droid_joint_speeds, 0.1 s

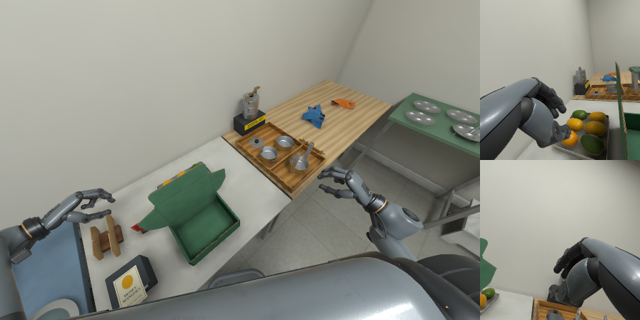R joints -43 32 14 107 -31 53 82, 366 -351 288, 59 61 -52, 61 8 79, 21, tips 17 28 123, 25 66 124, 6 66 124, -13 40 66. L joints -17 23 37 113 95 -80 -34, 416 383 261, 21 -63 -75, -85 26 -45, 21, tips 17 -28 123, 25 -66 124, 6 -66 124, -13 -41 66. Torso joints 821. Base. Camera 125 -13 770, 62 -11 -77, -17 -98 0

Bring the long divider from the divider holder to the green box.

[-0.07, 0.00, 0.05, -0.25, -0.21, 0.45, -0.66, 0.72, 0.000, 0.000, 0.000, 0.000, 0.000, 0.000, 0.000, 0.000, 0.000, 0.000, 0.000, 0.000, -0.15, 0.02, 0.00, 0.02, -0.14, -0.04, -0.70, 0.72, 0.000, 0.000, 0.000, 0.000, 0.000, 0.000, 0.000, 0.000, 0.000, 0.000, 0.000, 0.000, 0.000, 0.000, 0.000, 0.00]
